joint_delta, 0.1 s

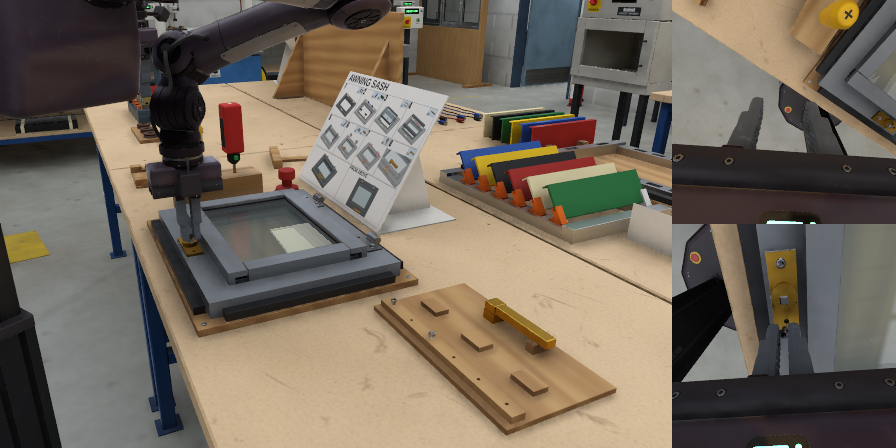R joints 84 16 -118 128 -69 -23 -42, 232 -52 79, 0 0 -100, 87 -49 0, 8. L joints 129 59 -124 127 -79 15 -27, 384 248 267, 0 0 -100, -1 -100 0, 40. Torso joints 848. Base. Camera -361 -764 452, 76 53 -37, 57 -82 0

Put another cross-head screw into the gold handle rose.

R500505498503502497497492 L500499500500500500500500 B500500500
